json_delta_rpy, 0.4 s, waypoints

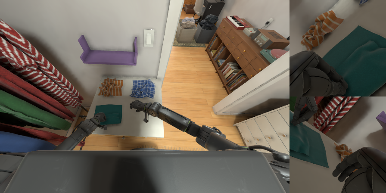R 434 88 887, 16 30 -94, 44 83 34, 30, tips 13 18 105, 18 61 105, 3 61 105, -11 61 103, -23 62 91. L 360 304 855, 0 0 -100, -100 -5 0, 0, tips 12 -39 105, 18 -42 105, 3 -38 105, -11 -38 102, -23 -40 92. Base. Head 0 57. Camera 130 18 1547, 54 -1 -84, 0 -100 1

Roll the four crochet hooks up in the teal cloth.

{"right": {"position": {"x": 0.2, "y": -1.1, "z": -0.7}, "rotation": {"roll": 0.1, "pitch": 0.0, "yaw": 0.0}, "thumb": {"thumb_x": 0.1, "thumb_y": -0.2, "thumb_z": 0.0}, "little": {"little_x": 0.0, "little_y": 0.2, "little_z": 0.0}}, "left": {"position": {"x": -7.1, "y": 0.8, "z": 15.8}, "rotation": {"roll": -0.2, "pitch": 0.4, "yaw": -0.2}, "thumb": {"thumb_x": 1.0, "thumb_y": 2.0, "thumb_z": 0.0}, "index": {"index_x": -1.0, "index_y": 0.0, "index_z": 0.0}, "middle": {"middle_x": 0.0, "middle_y": -4.0, "middle_z": 0.0}, "ring": {"ring_x": 0.0, "ring_y": -4.0, "ring_z": 0.0}, "little": {"little_x": 0.0, "little_y": -4.0, "little_z": 0.0}}, "base": {"forward": 0.1, "left": 0.1, "turn_left": 0.0}}
